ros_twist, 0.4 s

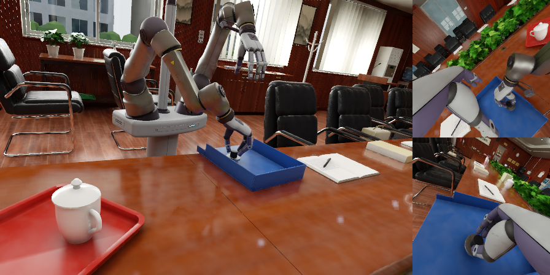R 557 -73 59, -11 15 -98, 60 80 6, 26, tips 16 26 137, 24 69 138, 6 69 138, -13 63 134. L 505 -32 338, 0 0 -100, -93 38 0, 106, tips 17 12 136, 28 -115 137, 6 -116 138, -18 -116 134. Camera 1128 -859 421, -64 69 -33, 69 71 14

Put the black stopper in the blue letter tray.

right_twist: {linear: {x: -0.028, y: -0.016, z: 0.175}, angular: {x: 0.06, y: -0.07, z: 0.00}}
right_gripper: {position: 0.055}
right_thumb: {thumb_x: -0.001, thumb_y: -0.025, thumb_z: 0.000}
right_index: {index_x: 0.004, index_y: 0.042, index_z: 0.000}
right_middle: {middle_x: 0.000, middle_y: 0.041, middle_z: 0.000}
right_ring: {ring_x: -0.005, ring_y: 0.055, ring_z: 0.001}
left_twist: {linear: {x: 0.000, y: 0.000, z: 0.000}, angular: {x: 0.00, y: 0.00, z: 0.00}}
left_gripper: {position: 0.106}
left_thumb: {thumb_x: 0.000, thumb_y: 0.000, thumb_z: 0.000}
left_index: {index_x: 0.000, index_y: 0.000, index_z: 0.000}
left_middle: {middle_x: 0.000, middle_y: 0.000, middle_z: 0.000}
left_ring: {ring_x: 0.000, ring_y: 0.000, ring_z: 0.000}
